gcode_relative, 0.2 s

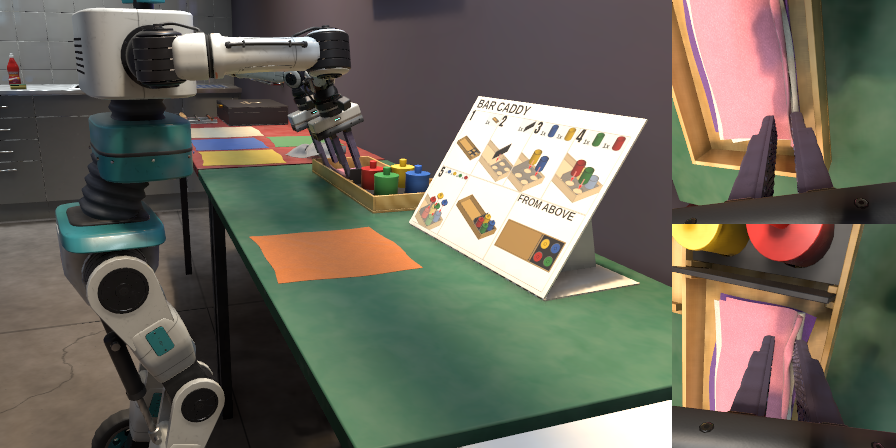R 565 -38 48, 37 -5 -93, -92 13 -37, 20. L 589 149 44, 36 -6 -93, -92 12 -37, 16. Base. Camera -180 -1364 361, 44 85 -29, 89 -46 1

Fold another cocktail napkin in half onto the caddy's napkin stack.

G4 P0
